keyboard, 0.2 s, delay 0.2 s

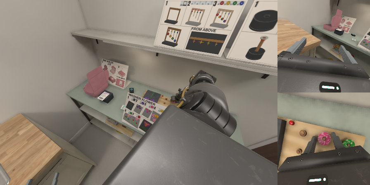R 389 788 664, 2 87 50, 100 0 -4, 51. L -497 660 22, -22 7 97, 97 5 22, 110. Base. Head -48 45. Camera 822, 0 71 71, 100 0 0

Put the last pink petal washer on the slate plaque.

R> x14
